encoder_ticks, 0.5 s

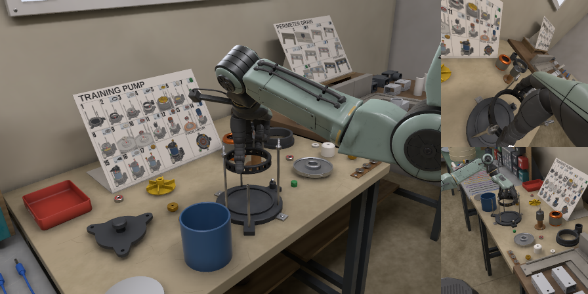R joints -17 4 103 -33 -92 64, 556 42 145, -1 2 -100, 62 -79 -2, 110, tips 19 -10 148, 30 119 150, 8 119 150, -13 51 67. Torso joints 820. Base. Camera -79 508 516, 78 -48 -40, -54 -84 -6
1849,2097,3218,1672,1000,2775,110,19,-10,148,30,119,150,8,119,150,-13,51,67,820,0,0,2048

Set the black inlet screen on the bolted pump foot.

1849,2086,3079,1666,1129,2859,95,19,8,152,29,107,152,8,110,150,-13,51,67,820,0,0,2048
